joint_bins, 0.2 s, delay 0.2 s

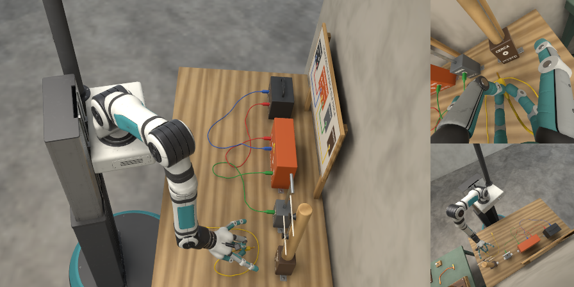R joints 66 58 118 116 50 3, 414 -368 119, 78 -6 -62, -62 2 -79, 3, tips 0 -3 138, 89 -29 145, 12 6 142, -11 6 142, -89 -29 145. Torso joints 874. Base. Camera 85 -1006 1600, 18 59 -79, 97 -24 5

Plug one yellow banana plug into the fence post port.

117 138 117 151 125 130 0 128 128 128 128 128 128 128 128 128 128 128 128 128 128 128 128 128 128 128
